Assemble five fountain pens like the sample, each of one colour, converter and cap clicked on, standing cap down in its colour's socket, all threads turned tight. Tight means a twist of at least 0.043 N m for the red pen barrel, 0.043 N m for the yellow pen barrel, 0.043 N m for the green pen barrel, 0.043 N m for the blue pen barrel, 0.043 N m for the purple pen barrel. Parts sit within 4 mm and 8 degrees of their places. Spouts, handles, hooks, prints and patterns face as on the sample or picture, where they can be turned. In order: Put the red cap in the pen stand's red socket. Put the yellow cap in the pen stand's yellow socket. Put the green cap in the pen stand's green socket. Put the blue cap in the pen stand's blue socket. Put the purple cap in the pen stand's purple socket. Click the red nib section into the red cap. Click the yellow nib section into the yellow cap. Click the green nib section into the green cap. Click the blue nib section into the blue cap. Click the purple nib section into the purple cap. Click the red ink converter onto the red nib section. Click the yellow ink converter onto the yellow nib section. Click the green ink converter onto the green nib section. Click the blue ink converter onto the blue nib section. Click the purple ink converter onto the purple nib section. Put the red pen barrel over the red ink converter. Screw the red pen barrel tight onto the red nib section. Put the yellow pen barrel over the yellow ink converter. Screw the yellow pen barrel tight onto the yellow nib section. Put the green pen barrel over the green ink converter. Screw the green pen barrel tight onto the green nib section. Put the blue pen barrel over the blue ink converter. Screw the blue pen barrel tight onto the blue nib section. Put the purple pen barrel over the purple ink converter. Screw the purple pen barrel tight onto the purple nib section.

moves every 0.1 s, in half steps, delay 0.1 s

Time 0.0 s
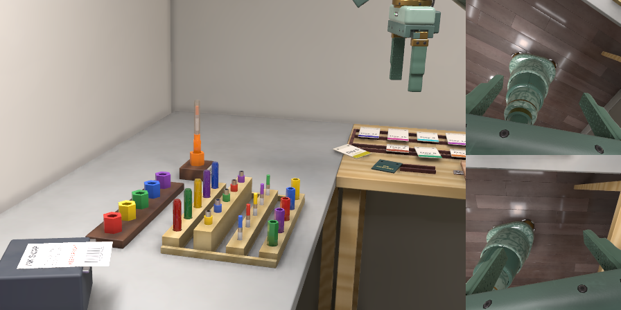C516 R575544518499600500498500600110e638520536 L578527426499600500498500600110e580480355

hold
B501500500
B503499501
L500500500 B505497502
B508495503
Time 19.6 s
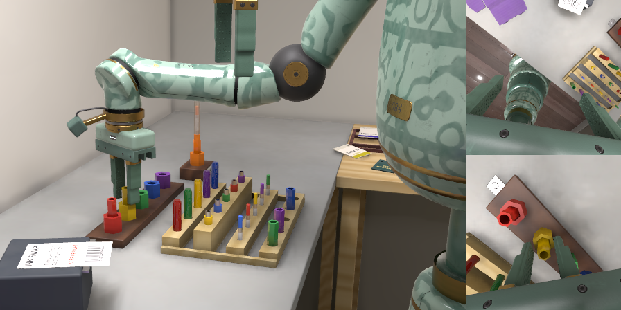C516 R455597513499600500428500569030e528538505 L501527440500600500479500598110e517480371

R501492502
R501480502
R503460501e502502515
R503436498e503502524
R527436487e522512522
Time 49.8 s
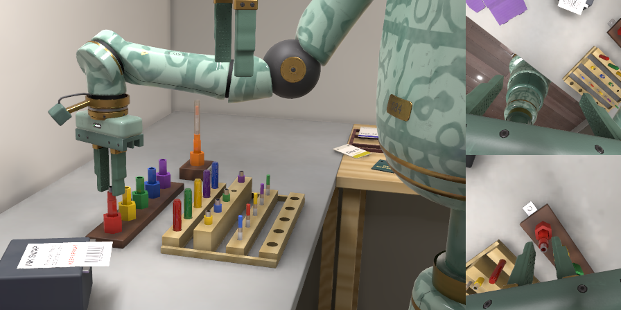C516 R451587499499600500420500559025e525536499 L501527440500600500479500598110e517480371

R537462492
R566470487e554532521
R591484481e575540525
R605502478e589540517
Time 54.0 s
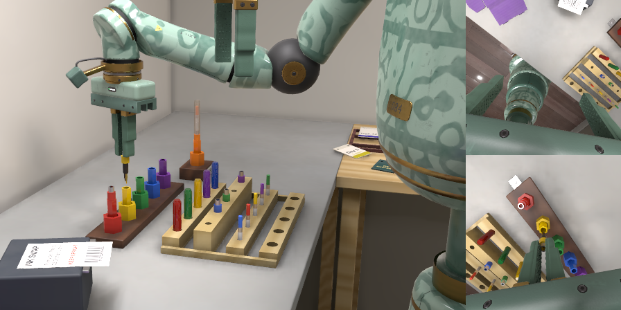C516 R455576514499600500419500559008e527537514 L501527440499600500479500598110e517480371

R499512498
R499520498
R500524500
R503528501
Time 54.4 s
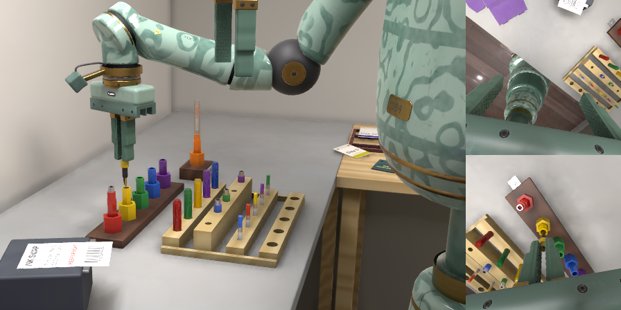C516 R455579513499600500420500559008e527537513 L501527440499600500479500598110e517480371

R502528499
R502526499
R500522500
R500520500
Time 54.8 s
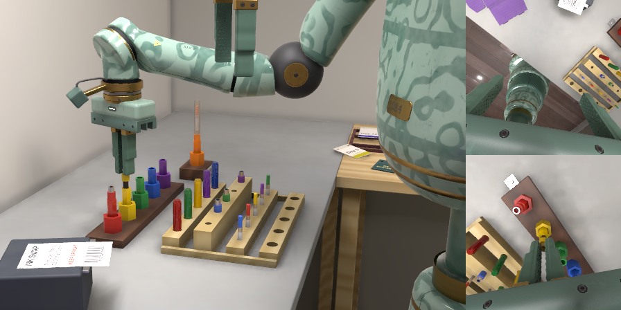C516 R455585513499600500420500559008e528538509 L501527440499600500479500598110e517480371

R500518500
R503518501
R504526500
R504532500
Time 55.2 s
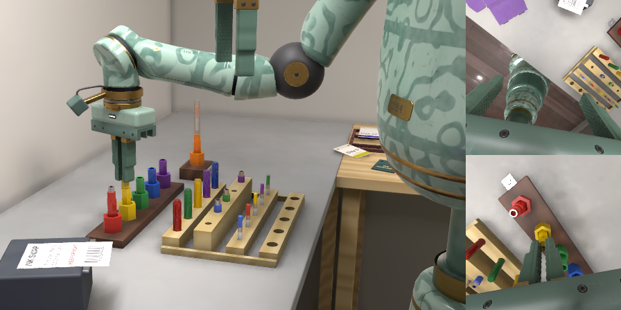C516 R455588513499600500420499559008e527538508 L502527440499600500479500598110e517480371

R504536500
hold
hold
R503524501
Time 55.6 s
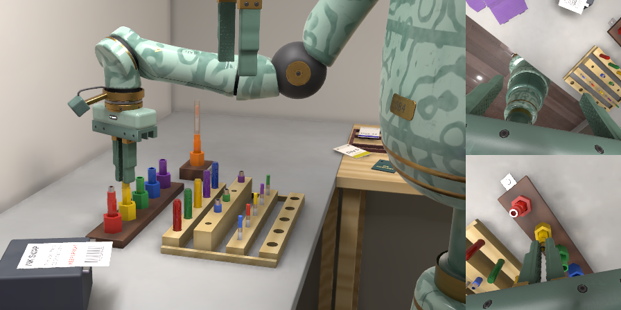C516 R455588513498600500420498560008e527538507 L502527440499600500479500598110e517480371

R503512501
R501496502
R501482502
R502480499
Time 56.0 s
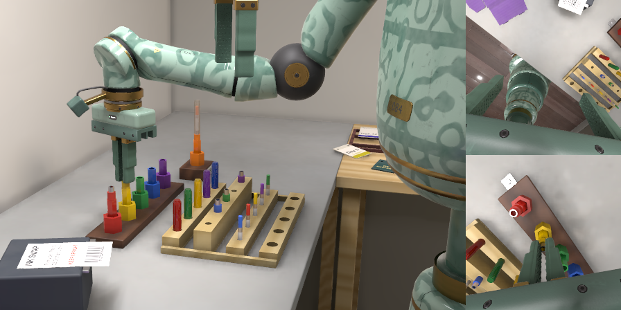C516 R455587513499600500420500559008e528538508 L501527440500600500479500598110e517480371

R502488499
hold
hold
R501510502
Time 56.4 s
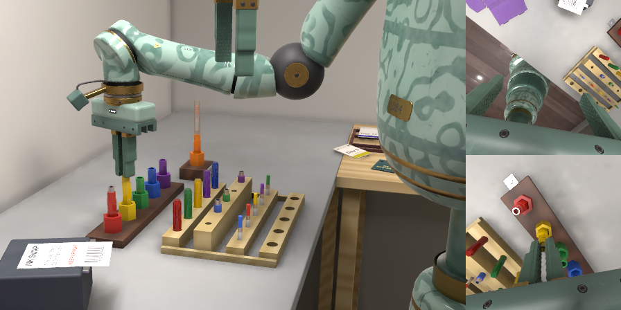C516 R455585513499600500419500559008e528538508 L501527440499600500479500598110e517480371

R501520502e502500499
R500516500e503500501
R500506500
hold
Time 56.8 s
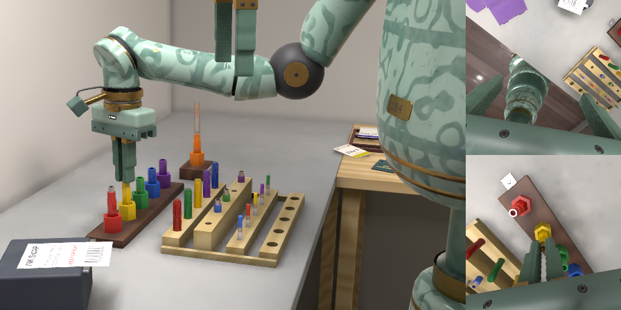C516 R455588513499600500420500559008e528538508 L501527440499600500479500598110e517480371

hold
R500504500500500500517
hold
R503504501
hold
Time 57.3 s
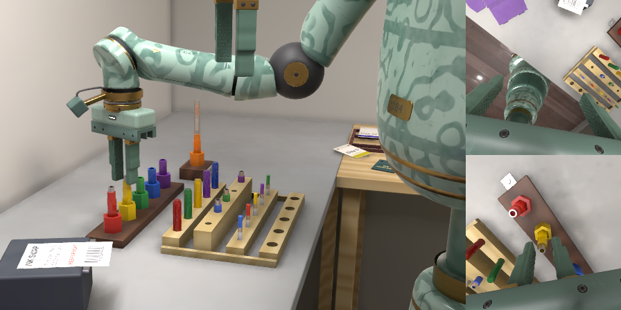C516 R455588513499600500420500559025e528538508 L501527440500600500479500598110e517480371

R502490499
R500478500
R515468503
R542462505
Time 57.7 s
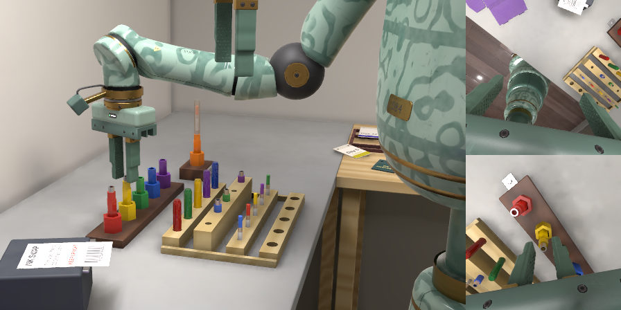C516 R455585514499600500420499559025e529539510 L501527440499600500479500598110e517480371

R573470506
R599484507e587532546
R612502509e601532542
R614516509e606526526
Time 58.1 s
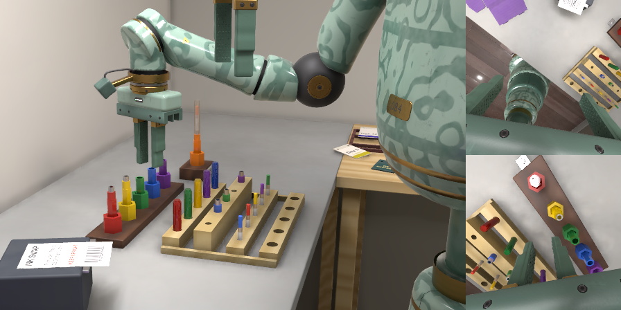C516 R469580515499600500419499559025e540543516 L501527440500600500479500598110e517480371

R607526509e605520505
R599532507e600514488
R580540506e584510476
R556544504
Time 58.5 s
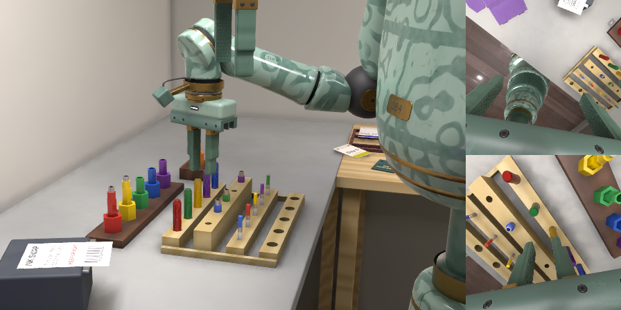C516 R493586517499600500419499559025e567548516 L501527440500600500479500598110e517480371

R532542502
R514532501
R504520500
R500508500
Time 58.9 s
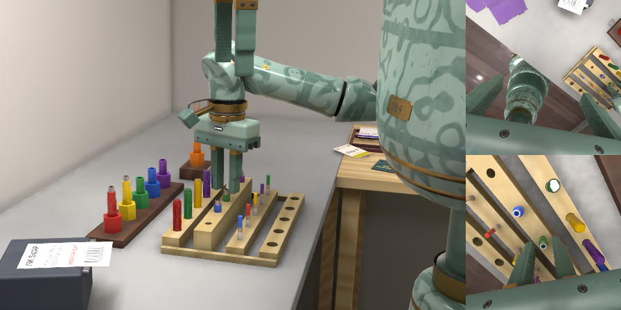C516 R499594518499600500419500559025e571549512 L501527440500600500479500598110e517480371

hold
hold
hold
hold
R500498500500500500481
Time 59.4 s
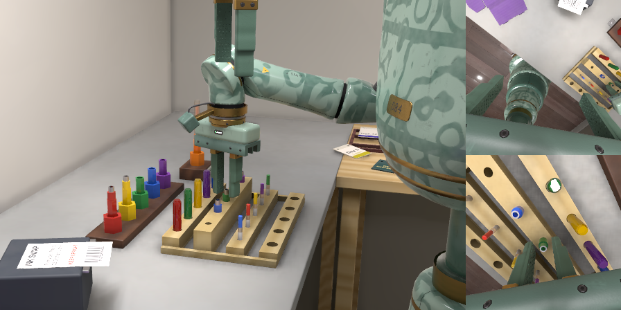C516 R499595518499600500419500559025e571549511 L501527440499600500479500598110e517480371

hold
hold
hold
hold
R500488500500500500497
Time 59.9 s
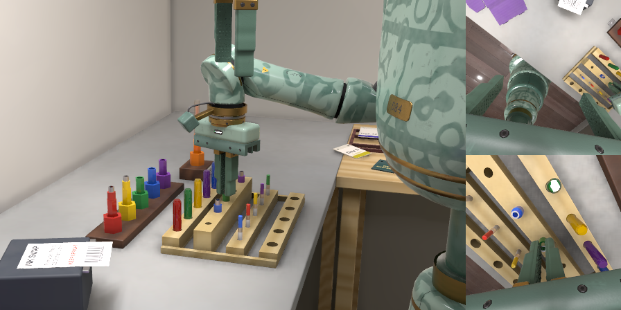C516 R499595518499600500419500559008e571549511 L501527440499600500479500598110e517480371

R500472500500500500504
R501450502
R500430500e489492564
R494416501e472484591
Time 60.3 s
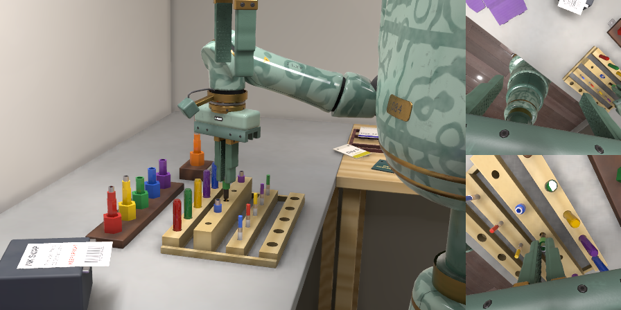C516 R499585518499600500420499559008e570548519 L501527440499600500479500598110e517480371

R480414505e451474603
R445438514e425474574
R415468525e409478530
R400488526e406484497
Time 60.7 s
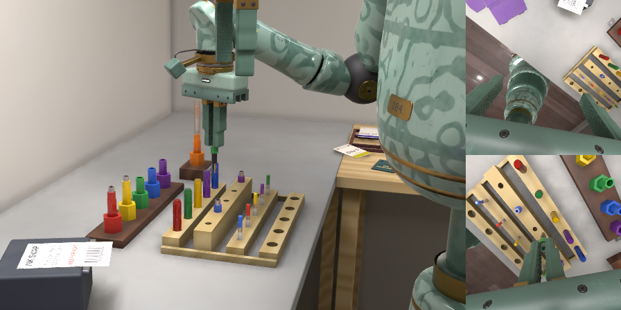C516 R488572521500600500419500559008e555543533 L501527440499600500479500598110e517480371

R398498528e411486478
R404506526e420488466
R414508523
R430512518
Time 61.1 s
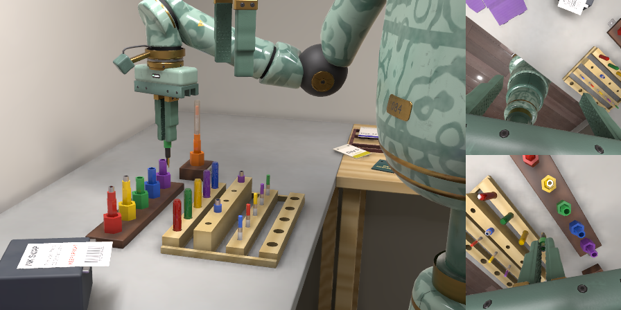C516 R468572526500600499419501559008e537540528 L501527440499600500479500598110e517480371

R445514514
R464514510
R481514504
R493508500
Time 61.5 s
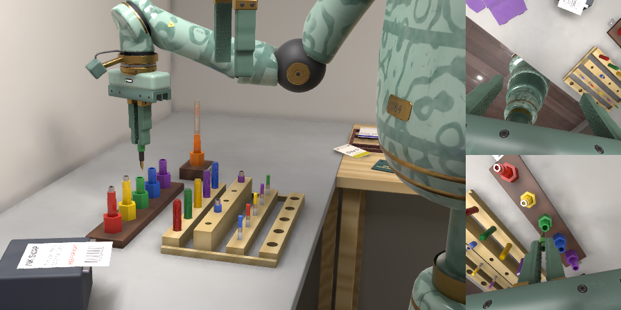C516 R460575528500600500419500559008e530538523 L501527440499600500479500598110e517480371

hold
R500500500
hold
hold
R503506501
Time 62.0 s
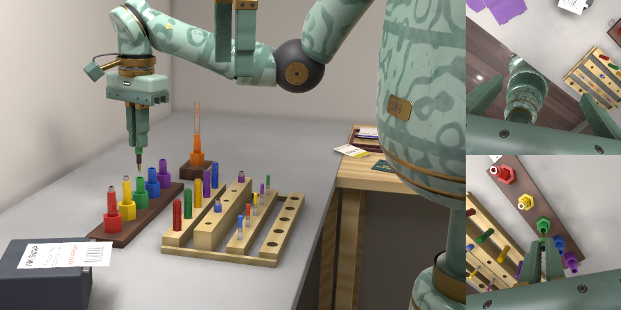C516 R459576528499600500419500559008e530538521 L501527440499600500479500598110e517480371

R501514502
R500520500
R499524498
R502528499
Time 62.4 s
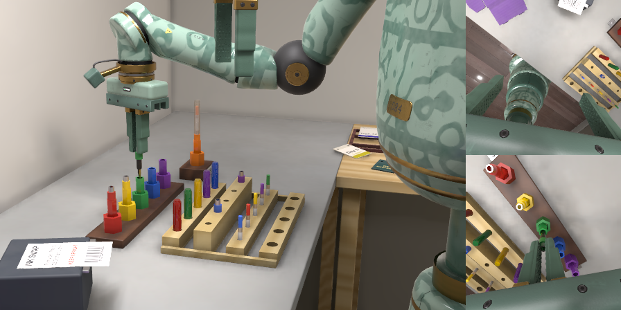C516 R459580528500600500419500559008e530538519 L501527440499600500479500598110e517480371

R503528501501500502500
R502526499e505504492
R500524500
R500520500
